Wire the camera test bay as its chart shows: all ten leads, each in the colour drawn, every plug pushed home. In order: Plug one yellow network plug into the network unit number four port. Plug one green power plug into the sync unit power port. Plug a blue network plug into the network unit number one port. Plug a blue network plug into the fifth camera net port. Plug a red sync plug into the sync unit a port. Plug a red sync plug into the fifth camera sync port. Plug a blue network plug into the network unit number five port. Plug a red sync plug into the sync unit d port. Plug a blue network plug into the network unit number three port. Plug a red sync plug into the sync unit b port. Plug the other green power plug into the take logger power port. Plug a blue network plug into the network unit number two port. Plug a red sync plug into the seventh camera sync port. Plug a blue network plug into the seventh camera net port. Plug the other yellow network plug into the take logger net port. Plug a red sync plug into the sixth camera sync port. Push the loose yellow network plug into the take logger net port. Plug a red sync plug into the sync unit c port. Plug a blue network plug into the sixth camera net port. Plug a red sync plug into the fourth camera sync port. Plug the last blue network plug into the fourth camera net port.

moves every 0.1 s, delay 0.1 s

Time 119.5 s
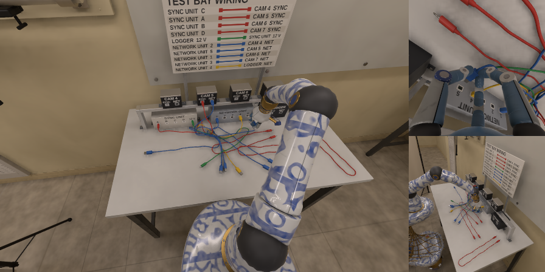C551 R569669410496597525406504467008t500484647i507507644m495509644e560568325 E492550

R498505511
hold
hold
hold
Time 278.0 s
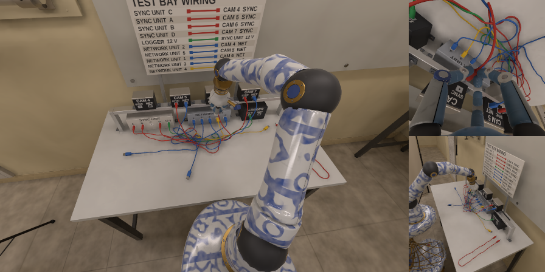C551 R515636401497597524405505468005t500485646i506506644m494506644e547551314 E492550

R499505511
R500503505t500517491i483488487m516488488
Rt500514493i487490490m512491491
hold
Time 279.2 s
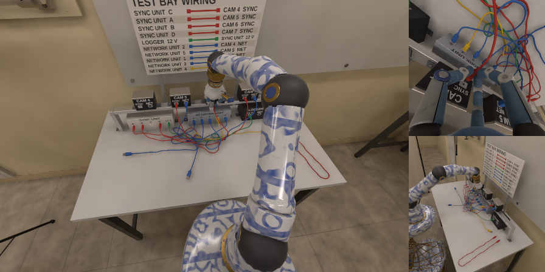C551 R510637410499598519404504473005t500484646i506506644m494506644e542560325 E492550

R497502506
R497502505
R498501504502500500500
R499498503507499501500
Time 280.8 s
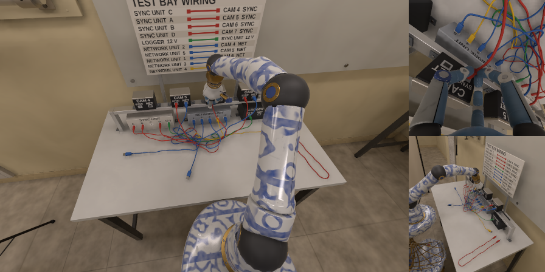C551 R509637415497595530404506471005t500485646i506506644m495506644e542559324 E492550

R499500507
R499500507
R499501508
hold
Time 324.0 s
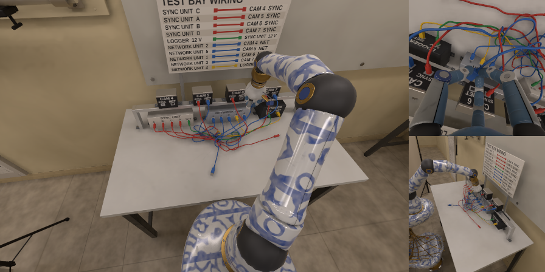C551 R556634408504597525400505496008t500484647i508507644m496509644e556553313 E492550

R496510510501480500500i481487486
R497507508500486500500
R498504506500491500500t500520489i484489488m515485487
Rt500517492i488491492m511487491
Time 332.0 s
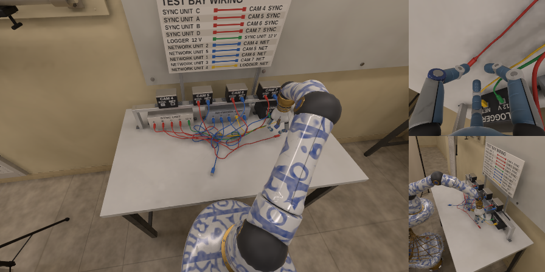C551 R596666398513599505450503587032t500476646i521512647m479512647e566570325 E492550

R505519500
R506523500
R504519500500499500500
R503515500
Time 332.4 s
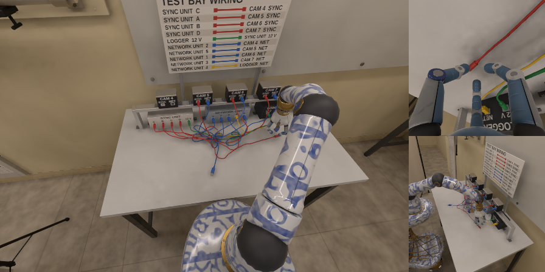C551 R598673398513599504450503587032t500476646i521512647m479512647e568575327 E492550

R502511500
R501508500
R500505500t500502500i497498500m503499500
R500503500t500505500i495497500m505497500
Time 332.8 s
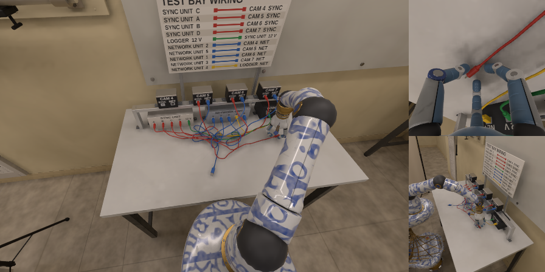C551 R599678398513599504450503586032t500476646i521512647m479512647e569577328 E492550

R500503500
R501503500t500505500i496498500m505497500
R501504500t500505500i497498500m505497499
R501504500t500505500i497498501m505497500
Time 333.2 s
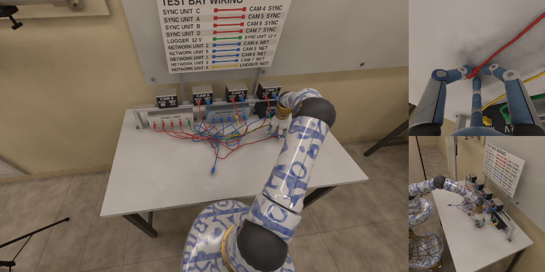C551 R599678398513599505449503586021t500481646i515509646m484509647e569577328 E492550

R501505500t500499500m505497500
Ri498499501m501500500
Ri497499501m499500499
Ri498499501
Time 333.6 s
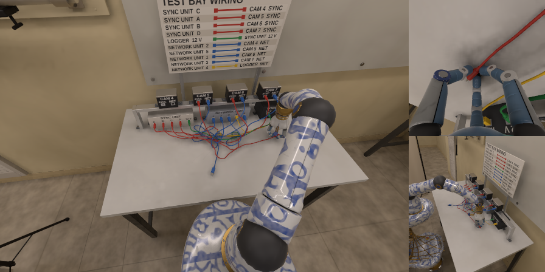C551 R599679398513599505449502586014t500482647i511507645m488507647e569577328 E492550

Ri498499501
Ri498498501
hold
Ri498498501m500501500
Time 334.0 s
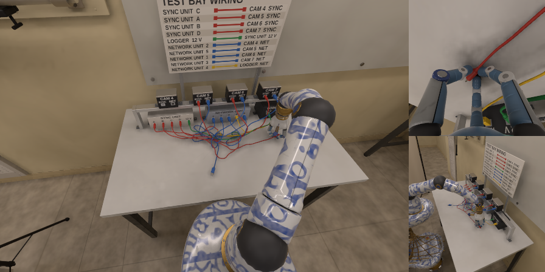C551 R599679398513599505449503586013t500482646i508505646m486507646e569577328 E492550

Rt500501500i501500501m501500500
R501504499t500507497i494496496m508496496
R501503499t500514493i486491490m517490490
R501501500t500521489i478486482m524486483
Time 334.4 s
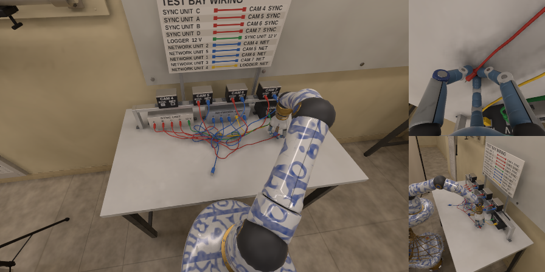C551 R599679398513599504450503586008t500483646i506505645m490506645e569577328 E492550

hold
R500499500
Rt500517491i482487486m517489488
Rt500513494i487490490m512492492
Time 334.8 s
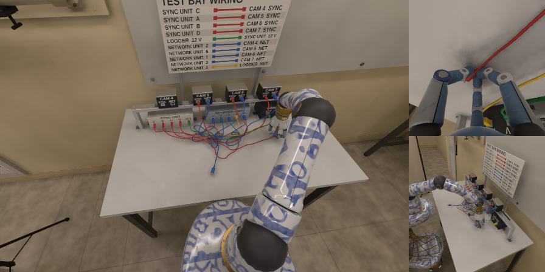C551 R599679398513599504450503586005t500485645i504505644m493506644e569577328 E492550

hold
hold
Rt500511494i489491491m510493493
Rt500504497i499497497m501498498
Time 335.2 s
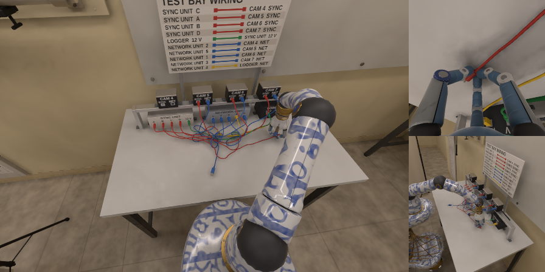C551 R599679398513599505450503586005t500484646i505505644m493506644e569577328 E492550

Rt500495500i512504501m490504502
Rt500492501i516507502m487506503
Rt500492501i516507503m486507503
Rt500495501i510505502m493504502
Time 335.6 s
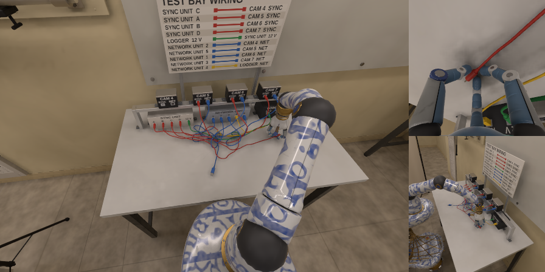C551 R599679398513599505450503586026t500477646i516510645m482511646e569577328 E492550

Rt500499500i508504502
Ri507503502
Rt500501500i507503503
hold
R499494500i506503503
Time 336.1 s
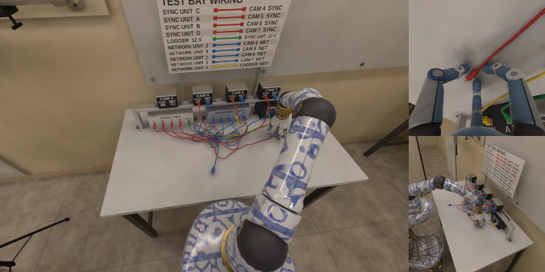C551 R599678398513599505450503586031t500476646i520511645m479512647e569577328 E492550

R497483499i507504503e500491494
R496475499i502501501
R496475499i497499499
R498480499i496498499
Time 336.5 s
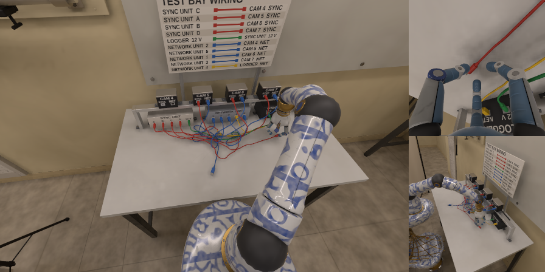C551 R598670397513599505449503586035t500476646i524514648m479512647e568572325 E492550

R498486499
R499492499
hold
hold
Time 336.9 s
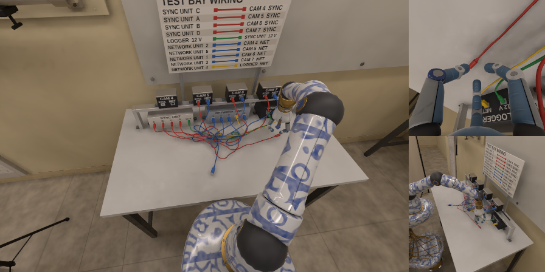C551 R597666397513599505449503586033t500476646i522512647m479512647e567570324 E492550

R500499500
hold
hold
R504510502500498500500
R507520503500496500500
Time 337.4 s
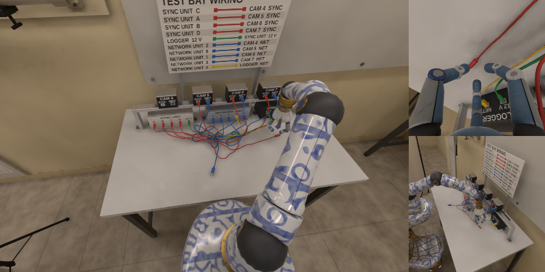C551 R597666397513599505450503586033t500476646i521512647m479512647e567570324 E492550

R508524504500496500500
R507520503500497500500
R504515502500498500500
R503512501
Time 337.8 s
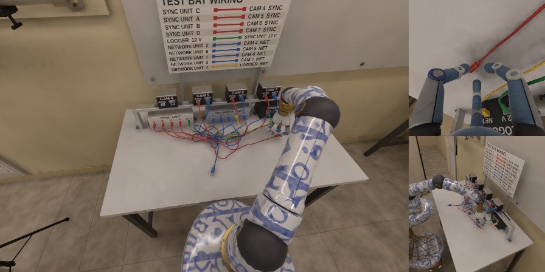C551 R600675399512599505445503583033t500476646i521512647m479512647e570577327 E492550

R501507501
R501505500t500502500i497498499m503498499
R500503500t500505500i495497499m505497499
R500503499i495497500m505497500
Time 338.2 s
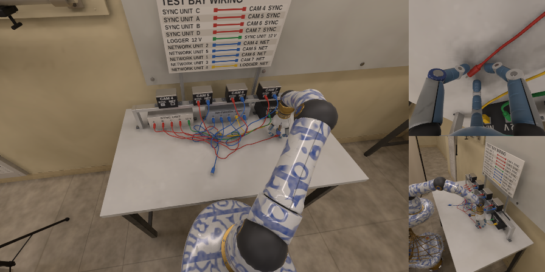C551 R601678399513599505445503583030t500477646i520511646m480512647e571579328 E492550

R500503500t500505500m504498500
R500504500t500505500i497498501m504498500
R501505500t500505500i497498501m504497500
R501505500t500499500m504497500
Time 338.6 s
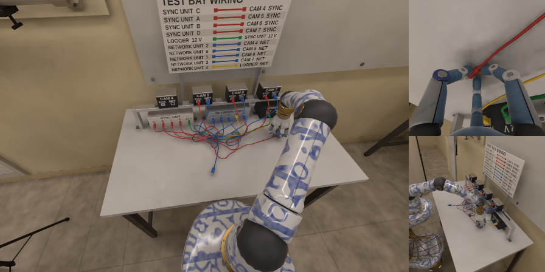C551 R601678399512599505445503583019t500483647i515508646m485509647e571579328 E492550

Ri503502501m502499500
Rt500507497i495498498m506496496
Rt500514494i489494494m512493492
Rt500517492i484490491m516490489
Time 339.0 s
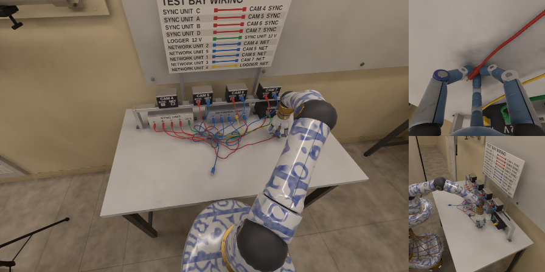C551 R601679399512599505445503583013t500484646i512507645m489507646e571579328 E492550

Rm513491492
Ri486490491m512491492
Rt500514493
hold
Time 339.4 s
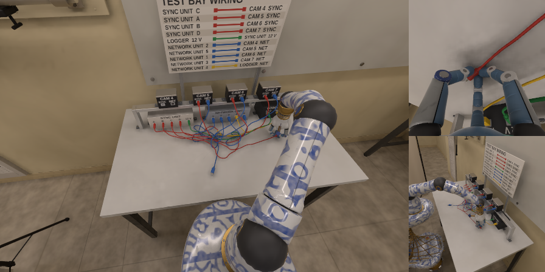C551 R601679399513599505445503583008t500486646i509508644m494507643e571579328 E492550

Rt500517492i484489489m513489490
R500502501t500519490i481487486m516487487
Rt500520489m517487486
R500501501501499500500i481486485m516486486
R500500500
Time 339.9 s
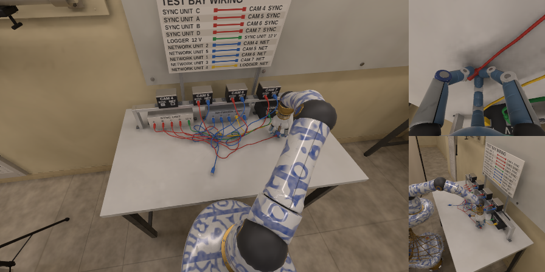C551 R601679399513599505445503583007t500486646i508508644m496507643e571579328 E492550

hold
hold
Rt500515493i487490491m510490492
Rt500514493i488490492m509490493
hold
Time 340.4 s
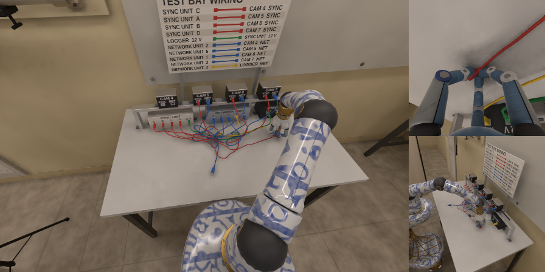C551 R601679399513599506444503583007t500486646i508508644m496507643e571578328 E492550

hold
R500489500
R499477499
R495471494500498500500
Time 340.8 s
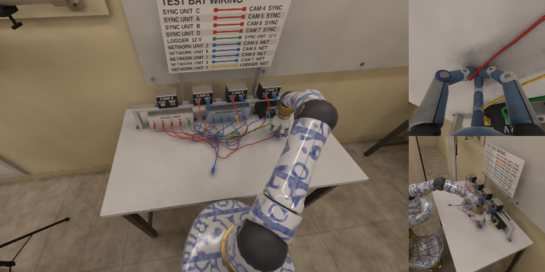C551 R601677399513599505444503583007t500486646i509508644m496507643e570578327 E492550

R490474488500495500500
R483478480500492500500
R478481473500489499500
R474482468500486499500t500516492i486489490m511489491
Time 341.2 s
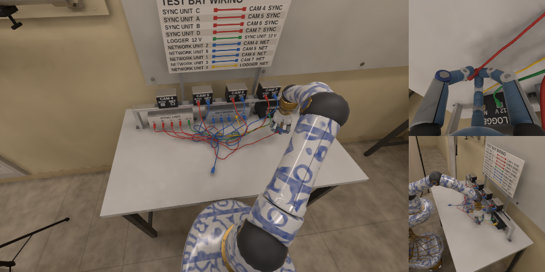C551 R597667394513599507439502579007t500486646i509508644m496507643e568567321 E492550

R470484466499485500500t500518490i484488488m513488489
R468485465499484500500t500520489i481486486m515487487
R465485467500483500500t500521488i480486485m516486486
R463485470500482500500
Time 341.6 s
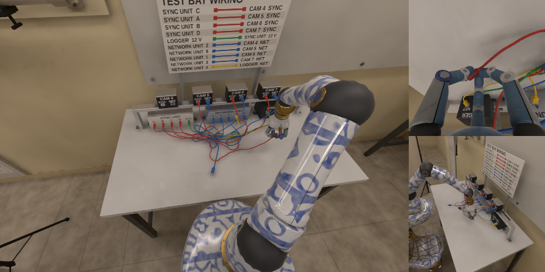C551 R583659379513599511421503562007t500486646i508508644m496507643e560550306 E492550

R462485472500482500500
R460485474499481500500
R459485476500481500500
R458485478500480500500
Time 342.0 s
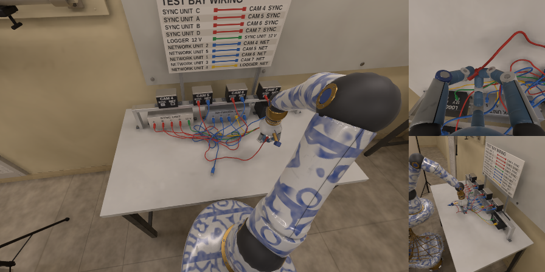C551 R567653368510598515408504539007t500486646i508508644m496507643e552541294 E492550

R458485481500480501500
R457485483500479501500
R455486485500479500500
R454486487500479500500
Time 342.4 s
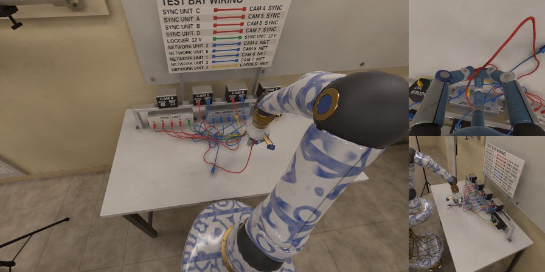C551 R551648361507598518401504515007t500486646i508508644m496507643e545536286 E492550

R454486489500479501500
R454487491501479501500
R453487494501479501500
R453487497501479501500
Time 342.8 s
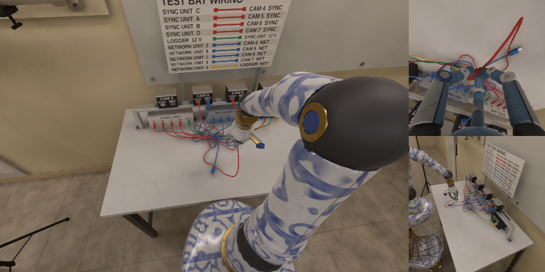C551 R530642356501598520402505481007t500486646i508508644m496507643e534533277 E492550

R453487500500479501500
R453488502500479501500
R453490504501479502500e505501509
R454490506501479502500
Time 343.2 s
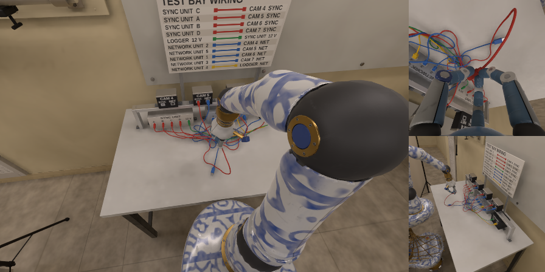C551 R510637356495598520412505453007t500486646i508508644m496507643e533533277 E492550

R455490509501480501500
R454491511501480501500t500518490i484487488m514487489
R454492513501480502500t500516492i486489490m511489491
R455492514501481502500t500517491i484488489m513488490
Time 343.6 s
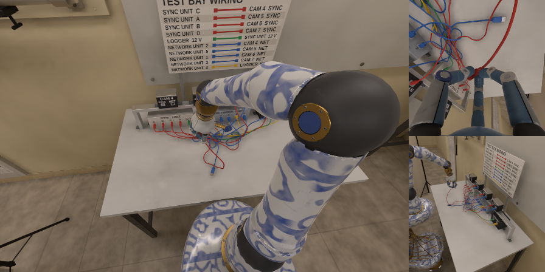C551 R491633360488598519429505429007t500486646i508508644m496507643e537536288 E492550

R457492517501481501500t500520489i482486486m515486487
R457493519501482501500t500518490i483487487m514487488
R458494521501483502500t500520489i482486486m515486487
R460495524501483502500t500521488i481486485m517486486
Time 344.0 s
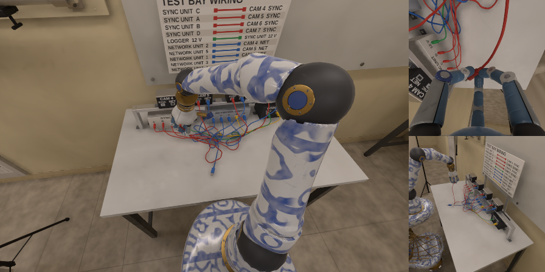C551 R473630367483597515451505413007t500486646i508508644m496507643e536543305 E492550

R462496526501484501500
R463497528501485501500
R465497528501488501500
R472499525
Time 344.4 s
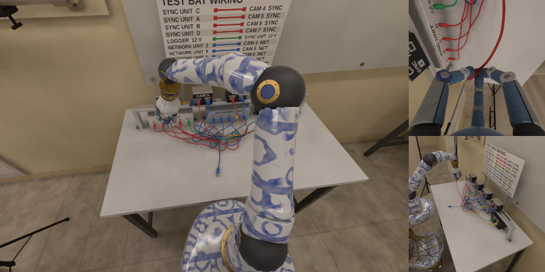C551 R457628378478597511472504404006t500486646i508508644m496507643e529555321 E492550

R479501521501502501500
R489502516502512501500
R497504511502520501500
R502505508501526501500t500518490i483487487m514487488
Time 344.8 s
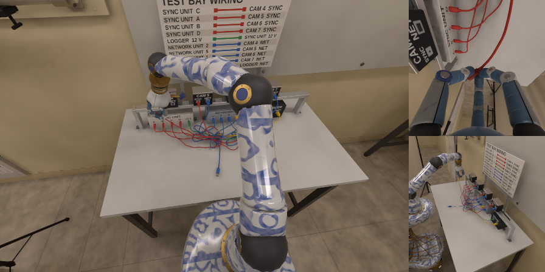C551 R450629387479597513464505407006t500486646i508508644m496507643e522559324 E492550

R505506508500529500500t500515493i487489492m510489492
R505508509500529500500t500517491i485488489m512488490
R504509511501528500500t500519490i483487487m514487488
R503511513501527500500t500521488i480485484m517485485
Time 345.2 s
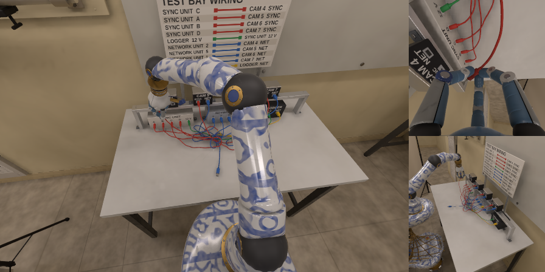C551 R451632391485597521430505428007t500486646i508508644m496507643e518558322 E492550

R502513515500526500500
R502512515500523500500t500519490i482487487m515487488
R501510513500519500500t500515492i487489491m510489492
R501507509500514500500
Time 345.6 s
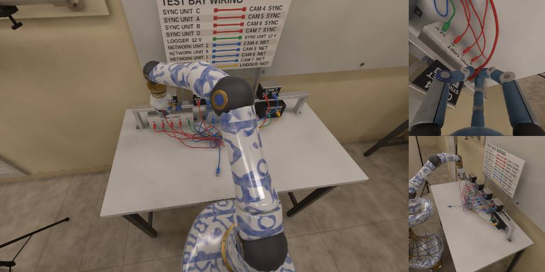C551 R452637397493597525410505457007t500486646i508508644m496507643e511561324 E492550

R501505506500509499500
R501502503501504499500
R499500500501501500500
hold
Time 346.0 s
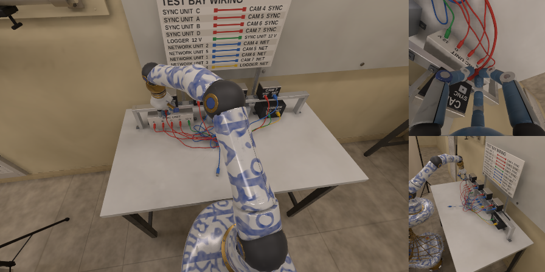C551 R453639399497597526406506467007t500486646i508508644m496507644e509563325 E492550

hold
R497498505499500500500
R494496509497501500500
R492495510496501499500
